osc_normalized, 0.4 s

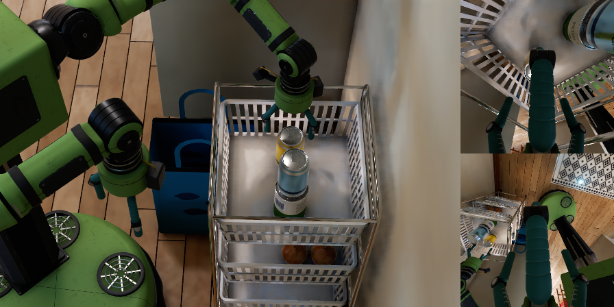R 406 78 1110, 0 0 -100, 0 -100 0, 102. L 336 557 829, 0 1 -100, 57 -82 -1, 102. Camera 1012 -252 2240, -42 38 -83, 68 73 -1

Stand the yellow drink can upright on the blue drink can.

[0.000, 0.000, 0.000, 0.000, 0.000, 0.000, -1.00, 0.001, 0.010, -0.204, -0.011, -0.008, 0.000, -1.00]
